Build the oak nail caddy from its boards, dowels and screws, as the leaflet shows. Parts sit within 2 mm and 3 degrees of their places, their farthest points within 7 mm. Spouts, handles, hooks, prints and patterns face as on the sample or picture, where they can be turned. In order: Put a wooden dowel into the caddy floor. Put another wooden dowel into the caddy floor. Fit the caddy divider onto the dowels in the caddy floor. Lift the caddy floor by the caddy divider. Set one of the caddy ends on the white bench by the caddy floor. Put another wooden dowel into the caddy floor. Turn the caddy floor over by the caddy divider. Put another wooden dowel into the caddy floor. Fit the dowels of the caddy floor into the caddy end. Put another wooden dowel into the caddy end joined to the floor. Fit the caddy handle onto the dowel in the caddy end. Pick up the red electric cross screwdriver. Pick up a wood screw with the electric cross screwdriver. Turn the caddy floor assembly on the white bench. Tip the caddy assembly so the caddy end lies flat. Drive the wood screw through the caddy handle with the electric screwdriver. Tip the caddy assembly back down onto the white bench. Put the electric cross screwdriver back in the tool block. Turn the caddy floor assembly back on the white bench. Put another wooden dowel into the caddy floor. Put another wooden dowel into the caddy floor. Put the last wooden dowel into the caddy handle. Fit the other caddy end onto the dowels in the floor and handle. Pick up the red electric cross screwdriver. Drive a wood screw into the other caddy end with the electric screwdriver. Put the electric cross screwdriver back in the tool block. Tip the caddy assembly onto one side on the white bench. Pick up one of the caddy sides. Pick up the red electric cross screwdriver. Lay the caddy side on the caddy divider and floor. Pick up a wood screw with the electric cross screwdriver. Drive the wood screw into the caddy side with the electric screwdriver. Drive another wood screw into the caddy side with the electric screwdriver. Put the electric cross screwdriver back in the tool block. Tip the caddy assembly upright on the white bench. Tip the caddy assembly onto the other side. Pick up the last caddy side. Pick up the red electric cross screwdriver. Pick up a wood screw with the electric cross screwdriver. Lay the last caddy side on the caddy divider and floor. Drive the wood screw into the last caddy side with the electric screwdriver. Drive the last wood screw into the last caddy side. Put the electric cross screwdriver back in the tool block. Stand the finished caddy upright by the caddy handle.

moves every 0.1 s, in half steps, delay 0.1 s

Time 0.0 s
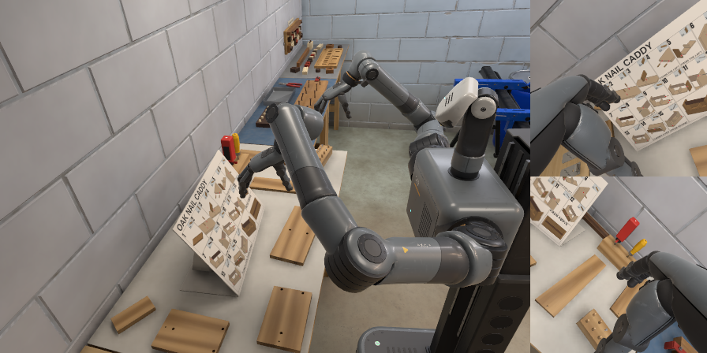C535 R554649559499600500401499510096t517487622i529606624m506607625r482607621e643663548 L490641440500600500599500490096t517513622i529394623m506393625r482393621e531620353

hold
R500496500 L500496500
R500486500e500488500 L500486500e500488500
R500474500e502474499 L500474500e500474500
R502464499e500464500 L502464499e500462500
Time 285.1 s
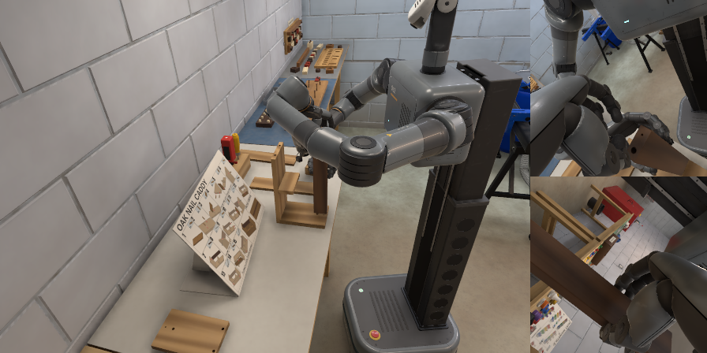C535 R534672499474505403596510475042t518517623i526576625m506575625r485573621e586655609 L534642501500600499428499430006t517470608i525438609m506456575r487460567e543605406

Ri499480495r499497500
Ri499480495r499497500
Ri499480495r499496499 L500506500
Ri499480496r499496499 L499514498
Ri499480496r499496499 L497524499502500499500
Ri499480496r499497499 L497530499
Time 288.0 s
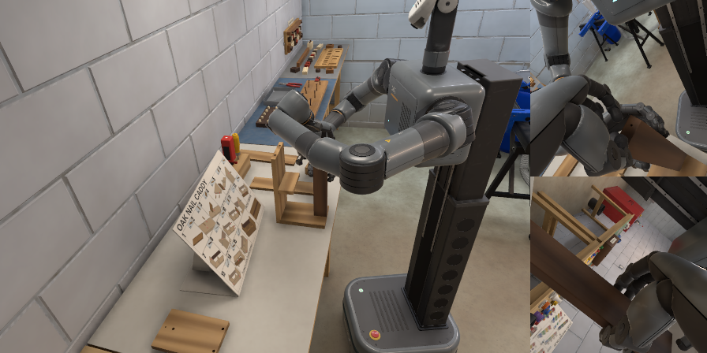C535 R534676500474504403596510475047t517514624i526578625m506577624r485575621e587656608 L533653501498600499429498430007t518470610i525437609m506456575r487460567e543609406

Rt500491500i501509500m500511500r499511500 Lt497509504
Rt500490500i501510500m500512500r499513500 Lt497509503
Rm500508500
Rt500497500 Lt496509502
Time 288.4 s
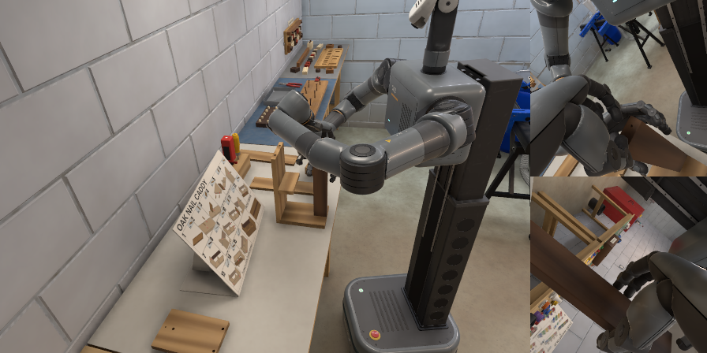C535 R534676500474504403596510475067t517505624i527588625m506588624r484587621e587656608 L533653501498600500429498430007t518470610i525437609m506456575r487460567e543609406

hold
L496510499
L496500499t497508503
L494488500t497507502
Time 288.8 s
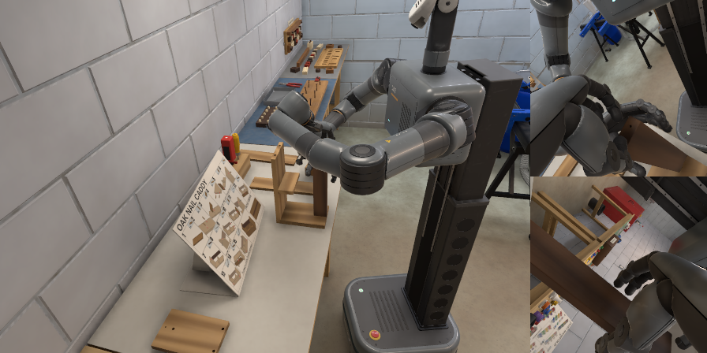C535 R534676500474504403596510475070t516503624i527590625m506590624r484590621e587656608 L534653501498600500429498430009t517472609i525437609m506456575r487460567e543609406

L496478499
L499466498t501497498
R503500503 L502466499t503493497
R505500509 L502476499t503493497
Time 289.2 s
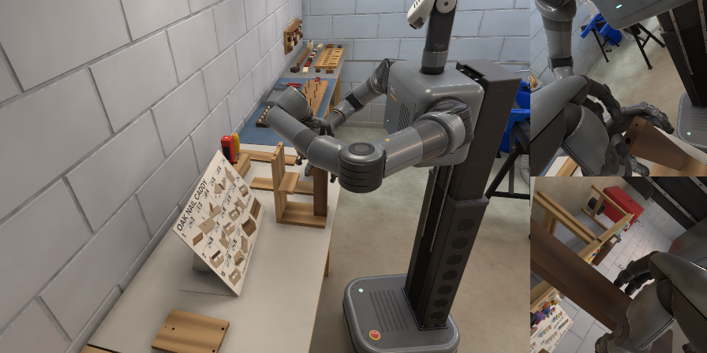C535 R534676500474504403596510475070t516503624i527590625m506590624r484590621e587656608 L533648501498600500429499430014t515477610i525437609m506456575r487460567e543607406

R505500517 L500488500
R507500529
R510500537
R512498538
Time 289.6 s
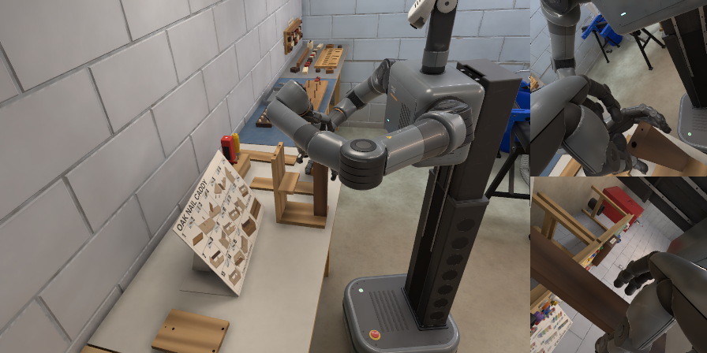C535 R535676505474505403596510475070t516503624i527590625m506590624r484590621e590654611 L533645501498600500429499430008t517471608i525437609m506456575r487460567e543606406

R511498534
R508500527
R503500516
hold
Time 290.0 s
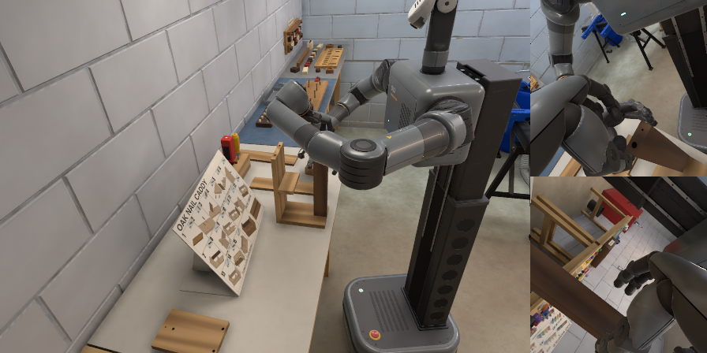C535 R537676511474504403596510475070t516503624i527590625m506590624r484590621e593651614 L533645501498600500429499430008t517471608i525437609m506456575r487460567e543606406

hold
hold
hold
R498494501501498502500t500501500i500502500r500499500
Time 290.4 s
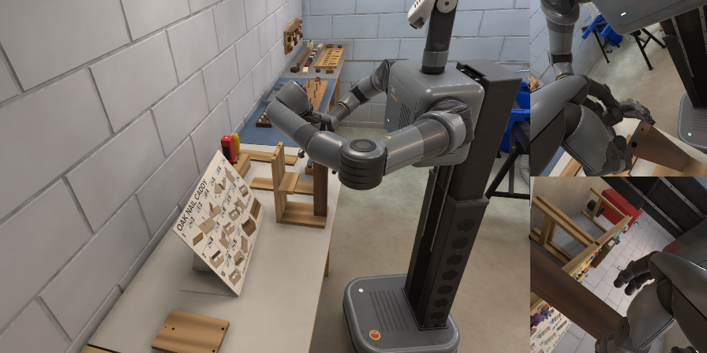C535 R537676512474504403596510475070t516503624i527590625m506590624r484590621e594651614 L533645501498600500429499430008t517471608i525437609m506456575r487460567e543606406

R493490504502494506500t501506500i500499500m500498500
R488480508504488511500t500501500i500500499m500499500
R480472510507482515500t500505500i500499500m500498500
R474464512509478520500t500498500i500499500m500500501
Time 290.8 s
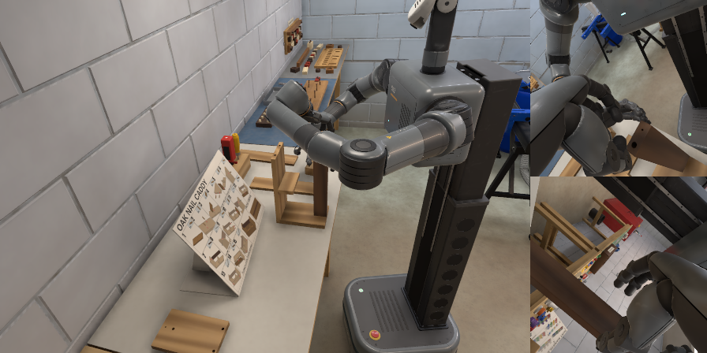C535 R535672513480505402597516482067t517506624i527590625m506589624r484589621e591649614 L533645501498600500429499430008t517471608i525437609m506456575r487460567e543606406

R473458513509474522500m500501500
R473456513509474522500m500501500
R473456513510474524500
R473456513508474525500
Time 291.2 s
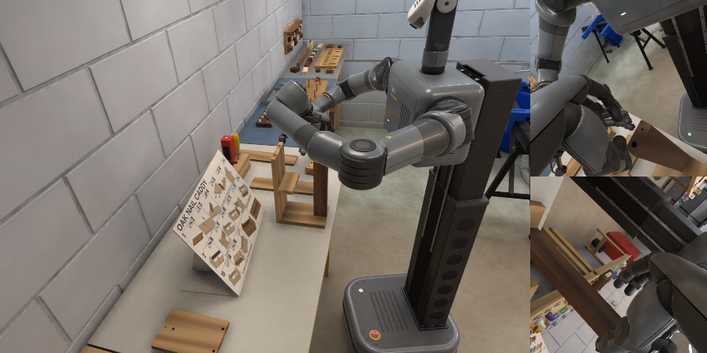C535 R530663516498510401594533502068t517505624i527589625m506589625r484589621e579644614 L533645501498600500429499430008t517471608i525437609m506456575r487460567e543606406

R473456513507474523500
R472456511509474522500
R472456511510474524500
R474456510510474524500
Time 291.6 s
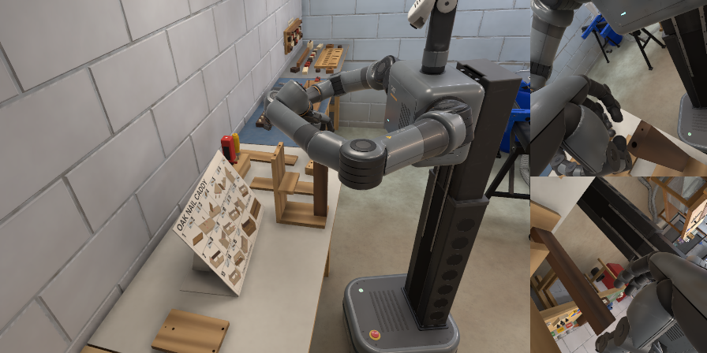C535 R524653519518519403583551525068t517505624i527589625m506590625r484589621e565637610 L533645501498600500429499430008t517471608i525437609m506456575r487460567e543606406

R474458512509474522500
R471460513507474523500
R469466514508474525500e459456482
R466478517510474524500e462446485
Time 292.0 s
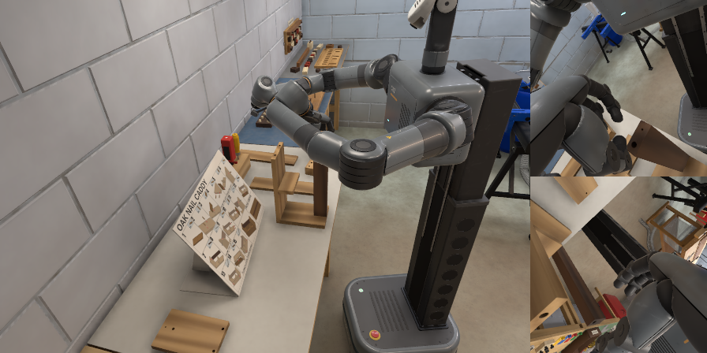C535 R518645523532530410565562544068t517505624i527589625m506590625r484589621e556629605 L533645501498600500429499430008t517471608i525437609m506456575r487460567e543606406

R460486519510474524500e465446484
R456492520509474522500e466450479
R457496522509474522500e473454481
R455498523510476524500e478460482
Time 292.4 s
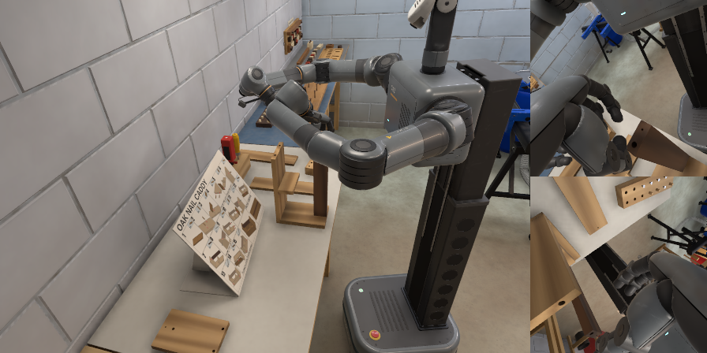C535 R509643528543542420543568559068t517505624i527589625m506590625r484589621e548618601 L533645501498600500429499430008t517471608i525437609m506456575r487460567e543606406

R455498523508476525500e480456483
R457498522508474525500e483450485
R457496522510474524500e484454484
R457494522510474524500e486462481
